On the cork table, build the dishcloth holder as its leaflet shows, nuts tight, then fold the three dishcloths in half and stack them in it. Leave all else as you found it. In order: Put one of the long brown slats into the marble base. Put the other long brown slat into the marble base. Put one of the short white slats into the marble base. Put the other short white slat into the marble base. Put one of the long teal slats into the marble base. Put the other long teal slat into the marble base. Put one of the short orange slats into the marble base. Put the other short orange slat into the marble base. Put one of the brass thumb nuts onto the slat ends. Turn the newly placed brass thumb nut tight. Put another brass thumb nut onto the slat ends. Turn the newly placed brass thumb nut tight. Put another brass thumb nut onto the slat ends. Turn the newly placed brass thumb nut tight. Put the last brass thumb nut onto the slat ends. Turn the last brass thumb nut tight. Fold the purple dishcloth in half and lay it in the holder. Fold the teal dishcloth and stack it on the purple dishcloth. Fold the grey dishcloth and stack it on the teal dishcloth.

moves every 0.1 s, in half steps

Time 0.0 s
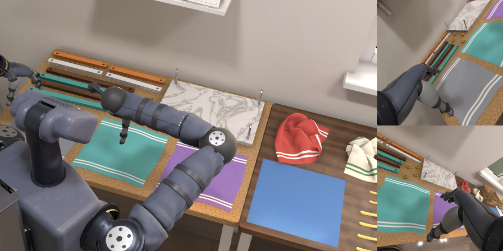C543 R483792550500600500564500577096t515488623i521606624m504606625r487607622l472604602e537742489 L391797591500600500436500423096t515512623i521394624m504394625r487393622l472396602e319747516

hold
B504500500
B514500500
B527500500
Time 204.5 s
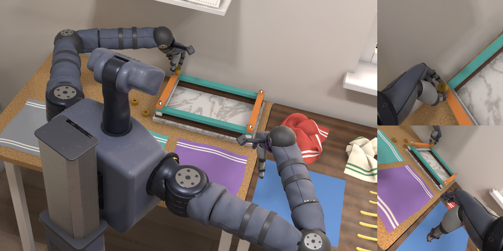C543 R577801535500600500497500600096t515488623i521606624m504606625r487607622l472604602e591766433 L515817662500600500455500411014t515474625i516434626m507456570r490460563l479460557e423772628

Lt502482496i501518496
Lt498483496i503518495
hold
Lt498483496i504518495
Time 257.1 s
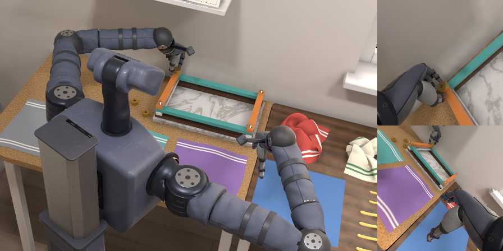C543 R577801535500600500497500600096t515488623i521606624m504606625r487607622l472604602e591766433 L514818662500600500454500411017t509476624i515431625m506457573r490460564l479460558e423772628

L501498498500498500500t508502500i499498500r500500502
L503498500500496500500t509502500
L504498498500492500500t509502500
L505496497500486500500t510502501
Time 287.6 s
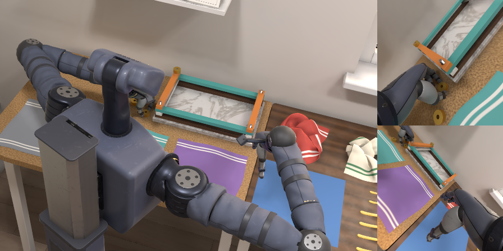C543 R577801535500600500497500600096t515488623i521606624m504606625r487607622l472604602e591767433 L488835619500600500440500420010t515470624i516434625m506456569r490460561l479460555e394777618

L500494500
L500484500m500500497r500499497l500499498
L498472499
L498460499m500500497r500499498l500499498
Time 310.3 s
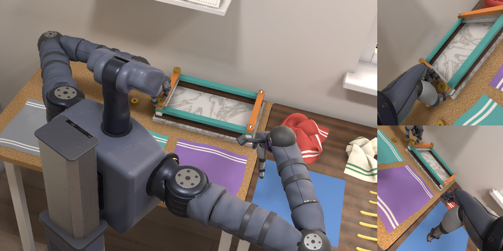C543 R577801535500600500497500600096t515488623i521606624m504606625r487607622l472604602e591767433 L500817615500600500440500420013t515473623i516433624m507456570r490458562l478460556e410773625

Lt502482496i502517496
Lt498483496i503516496
Lt497483496
Li504516495
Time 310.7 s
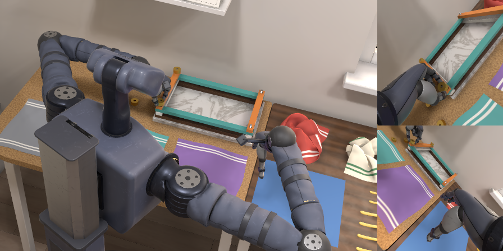C543 R577801535500600500497500600096t515488623i521606624m504606625r487607622l472604602e591767433 L500817615500600500440500420010t513471624i517435625m507456570r490458562l478460556e410773625

Lt498482495i503517494
Lt499481495i503517494
Lt500480496i502518495
Lt501480496
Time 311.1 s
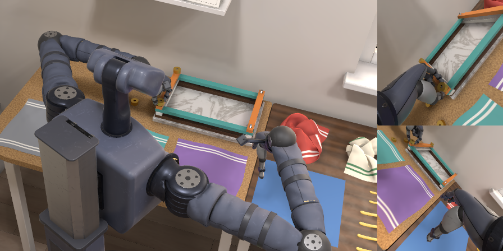C543 R577801535500600500497500600096t515488623i521606624m504606625r487607622l472604602e591767433 L501817615500600500440500420007t507468624i523437625m506456570r490458562l478460556e410773625

Li500518495
Lt504481496
Lt496499500i505501499
Lt495502500i505498499
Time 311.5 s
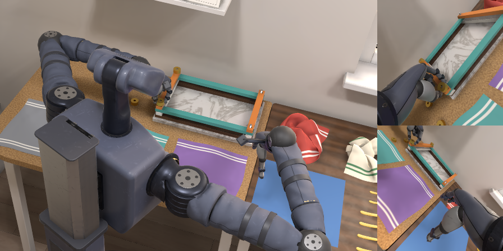C543 R577801535500600500497500600096t515488623i521606624m504606625r487607622l472604602e591767433 L501817615500600500440500420001t502465624i529440625m506456570r490458562l478460556e410773625

Lt497504500i503496500
Lt503507500i497494500
L500500500t510508500i489493500
Lt514507500i485494500
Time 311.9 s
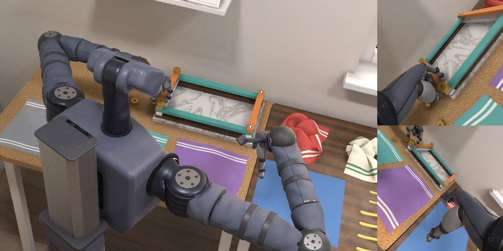C543 R577801535500600500497500600096t515488623i521606624m504606625r487607622l472604602e591767433 L500817615500600500440500420011t503471624i527434625m506456570r490458562l478460556e410773625

Lt512503500i488498500
Lt508495499i494505499
Lt504486497i499514497
Lt502482496i501517496
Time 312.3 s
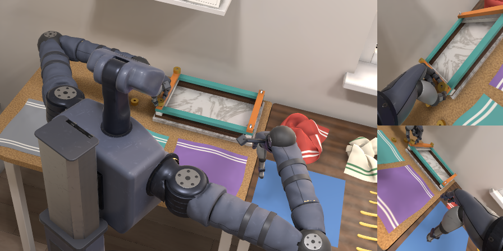C543 R577801535500600500497500600096t515488623i521606624m504606625r487607622l472604602e591767433 L500817615500600500440500420011t515472624i516434624m507456570r490458562l478460556e410773625

Lt498483496i502516496
Li503516495
Lt498483495i504516495
Lt498482495i504517495
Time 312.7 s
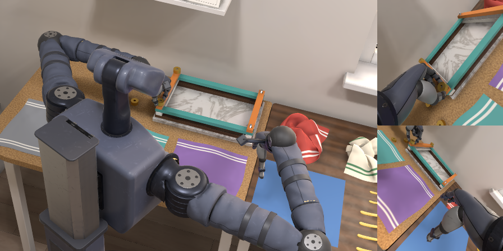C543 R577801535500600500497500600096t515488623i521606624m504606625r487607622l472604602e591767433 L500817615500600500440500420010t512470624i517435625m507456570r490458562l478460556e410773625

Lt498481495i504517494
Lt499480495i504518494
Lt500480496
Lt502480496i501518494
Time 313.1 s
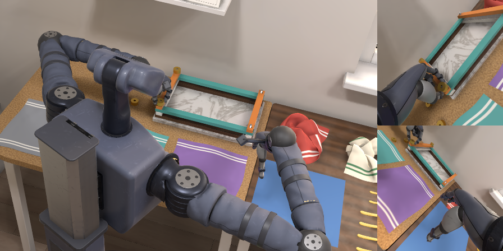C543 R577801535500600500497500600096t515488623i521606624m504606625r487607622l472604602e591767433 L501817615500600500440500420005t505467624i526438625m506456570r490458562l478460556e410773625

Li498518495
Lt497498500i503503500
Lt495502500i503499500
Li503498499
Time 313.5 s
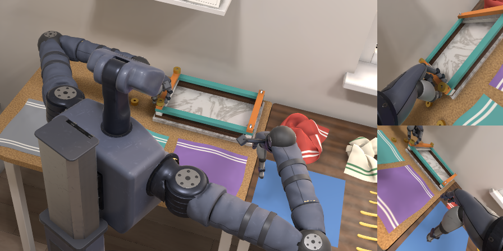C543 R577801535500600500497500600096t515488623i521606624m504606625r487607622l472604602e591767433 L501817615500600500440500420004t500466624i531439625m506456570r490458562l478460556e410773625

Lt500505500i499496500
Lt508508500i493493500
Lt514508500i487493500
Lt514506500i486495500
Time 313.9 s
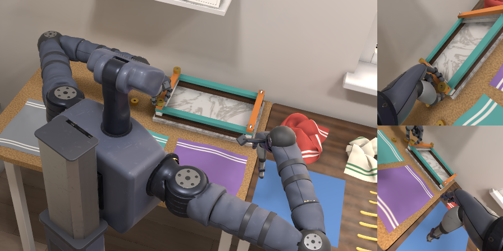C543 R577801535500600500497500600096t515488623i521606624m504606625r487607622l472604602e591767433 L500817615500600500440500420015t509473624i522431625m506456570r490458562l478460556e410773625

Lt509499499i491502499
Lt505490498i497510498
Lt502482496i501517496
Lt498483496i502517496
Lt498483496
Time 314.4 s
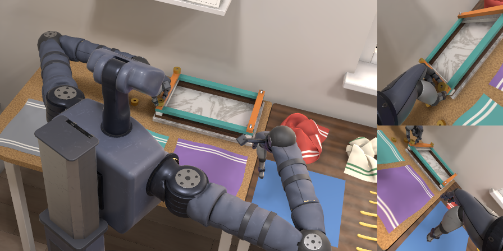C543 R577801535500600500497500600096t515488623i521606624m504606625r487607622l472604602e591767433 L500817615500600500440500420011t514471624i515435624m507456570r490458562l478460556e410773625

Li503517495
Lt498482495i504517494
Li505517494
Lt498481495i504518494
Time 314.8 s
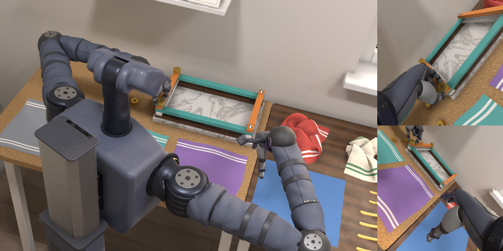C543 R577801535500600500497500600096t515488623i521606624m504606625r487607622l472604602e591767433 L501817615500600500440500420010t511470624i519435625m506456570r490458562l478460556e410773625

Lt499480496i503518495
Lt501480496i501518494
Lt502480496i499519494
Lt496497500i503504500
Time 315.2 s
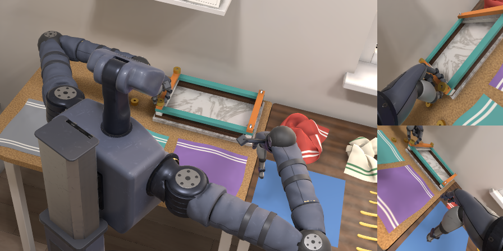C543 R577801535500600500497500600096t515488623i521606624m504606625r487607622l472604602e591767433 L501817615500600500440500420003t503465624i527438625m506456570r490458562l478460556e410773625

Lt496500500i504501500
Lt496502500i504499499
Lt499504500i501498499
Lt504507500i495494500
